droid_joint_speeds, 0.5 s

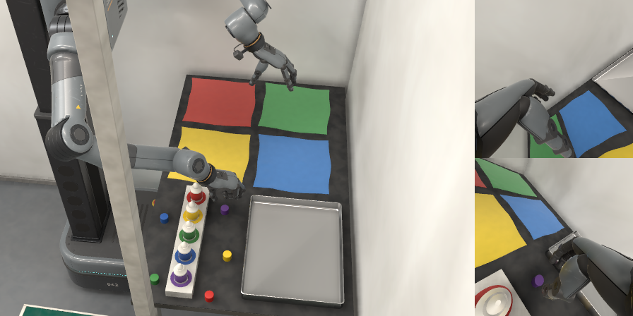R joints 7 69 -52 103 24 -23 42, 484 -318 85, 0 0 -100, 94 34 0, 44, tips 16 16 124, 26 77 124, 6 77 125, -13 40 66. L joints 79 29 -68 81 -132 77 -111, 602 -76 345, 0 0 -100, -100 0 0, 96, tips 17 13 122, 29 -106 123, 6 -107 125, -18 -107 121. Torso joints 842. Base. Camera 587 -1446 1492, -4 68 -74, 100 9 2

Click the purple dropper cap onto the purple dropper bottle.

[0.01, -0.16, -0.04, -0.21, -0.04, 0.08, -0.06, 0.54, 0.000, 0.000, 0.000, 0.000, 0.000, 0.000, 0.000, 0.000, 0.000, 0.000, 0.000, 0.000, 0.00, 0.00, 0.00, 0.00, 0.00, 0.00, 0.00, 0.00, 0.000, 0.000, 0.000, 0.000, 0.000, 0.000, 0.000, 0.000, 0.000, 0.000, 0.000, 0.000, 0.000, 0.000, 0.000, 0.000]
